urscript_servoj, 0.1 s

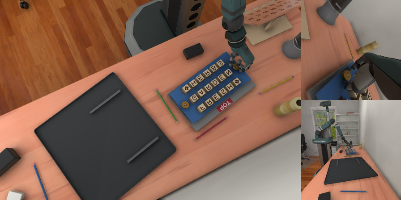R joints -99 48 110 -17 -24, -29 560 803, 22 12 -97, -47 89 0, 18, tips 12 23 123, 16 70 125, 6 43 70. Torso joints 637. Base. Camera 477 768 1849, -10 -22 -97, -90 44 0
servoj([-1.7290, 0.8339, 1.9153, -0.2999, -0.4124])
rq_move(207)
set_thumb([0.012, 0.023, 0.123])
set_index([0.016, 0.070, 0.125])
set_middle([0.006, 0.043, 0.070])
set_torso([0.637])
set_base([0.000, 0.000, 0.0000])

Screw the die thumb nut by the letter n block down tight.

servoj([-1.7432, 0.8414, 1.9081, -0.2811, -0.4126])
rq_move(215)
set_thumb([0.015, 0.025, 0.124])
set_index([0.015, 0.065, 0.125])
set_middle([0.006, 0.043, 0.074])
